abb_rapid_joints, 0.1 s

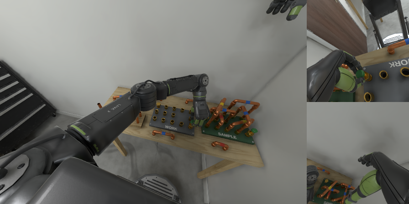R joints 129 26 -82 61 -94 99 -144, 552 -183 522, 0 0 -100, 100 -4 0, 96, tips 15 -12 123, 21 106 124, 4 106 125, -13 107 122, -28 104 102. L joints 79 -10 -86 38 114 -96 -107, 459 -88 67, 0 0 -100, 90 43 0, 16, tips 16 -31 124, 23 -63 125, 5 -61 125, -10 -42 56, -22 -41 51. Torso joints 457. Base. Camera 100 23 559, 64 22 -74, 32 -95 0
T_ROB_R: MoveAbsJ [128.8,25.9,-82.0,60.6,-94.1,99.3,-144.0], vmax, fine, tool0;
T_ROB_R: g_MoveTo 96.0;
T_ROB_R: Set_thumb [15.0,-12.0,123.1];
T_ROB_R: Set_index [21.1,105.6,124.2];
T_ROB_R: Set_middle [4.0,106.3,125.3];
T_ROB_R: Set_ring [-12.5,106.7,121.6];
T_ROB_R: Set_little [-28.2,104.4,102.2];
T_ROB_L: MoveAbsJ [79.2,-9.6,-85.8,37.6,114.2,-96.3,-107.0], vmax, fine, tool0;
T_ROB_L: g_MoveTo 15.7;
T_ROB_L: Set_thumb [16.2,-30.9,123.7];
T_ROB_L: Set_index [23.0,-62.6,125.1];
T_ROB_L: Set_middle [4.8,-60.6,125.0];
T_ROB_L: Set_ring [-9.9,-42.3,56.2];
T_ROB_L: Set_little [-21.6,-41.4,51.2];
Set_torso [456.9];
Set_base [0.0,0.0,0.0];

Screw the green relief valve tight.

T_ROB_R: MoveAbsJ [128.8,25.8,-82.0,60.5,-94.1,99.3,-144.0], vmax, fine, tool0;
T_ROB_L: MoveAbsJ [80.1,-16.6,-87.0,26.4,111.8,-103.6,-120.4], vmax, fine, tool0;
T_ROB_L: g_MoveTo 1.0;
T_ROB_L: Set_thumb [18.1,-58.6,111.9];
T_ROB_L: Set_index [21.0,-47.6,119.5];
T_ROB_L: Set_middle [5.0,-46.3,118.3];
T_ROB_L: Set_ring [-10.4,-41.8,56.6];
T_ROB_L: Set_little [-20.9,-40.6,51.9];
Set_base [0.1,0.0,0.0];
